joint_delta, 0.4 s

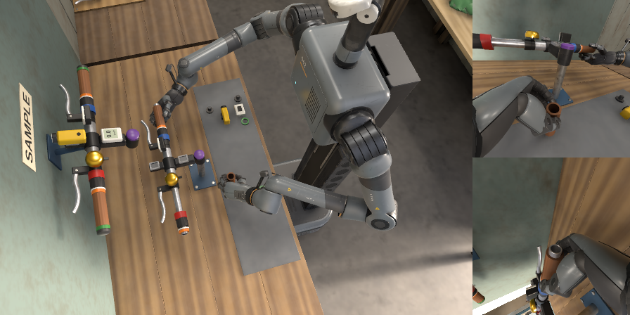R joints 6 46 -20 90 131 -31 49, 589 -194 1019, 31 90 31, 71 0 -70, 45, tips 17 16 123, 26 77 124, 6 77 125, -13 41 66. L joints -24 34 -29 126 39 -34 31, 378 75 935, -7 -70 -71, -99 11 0, 25, tips 17 -26 123, 25 -68 125, 6 -67 124, -13 -40 64. Torso joints 819. Base. Camera 521 539 2210, -13 -39 -91, -97 25 3

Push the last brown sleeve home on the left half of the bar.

R474502503507496489483501t500500500i500499501m500500500r500500500 L488507521527505484522485t502482495i499509498m500509497r500500496 B500500500
